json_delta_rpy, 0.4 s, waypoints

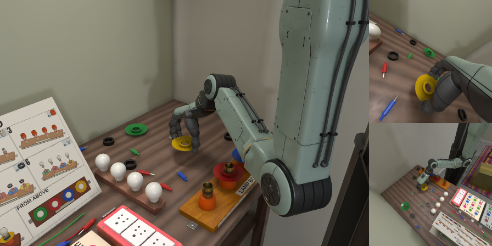R 368 -292 923, 2 -1 -100, 81 -59 2, 80, tips 19 6 148, 31 105 150, 8 105 150, -13 50 69. Base. Camera 104 496 1447, 28 -83 -48, -95 -33 1

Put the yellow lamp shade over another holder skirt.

{"arm": {"position": {"x": -89.2, "y": -41.1, "z": 23.2}, "rotation": {"roll": 0.0, "pitch": 0.4, "yaw": -0.1}, "grip": 0.56, "thumb": {"thumb_x": 1.0, "thumb_y": 11.4, "thumb_z": 0.1}, "index": {"index_x": -0.7, "index_y": -7.6, "index_z": 0.0}, "middle": {"middle_x": 0.0, "middle_y": -5.3, "middle_z": -0.4}, "ring": {"ring_x": 0.0, "ring_y": 0.6, "ring_z": -1.5}}, "base": {"forward": 0.1, "left": 0.0, "turn_left": 0.0}}
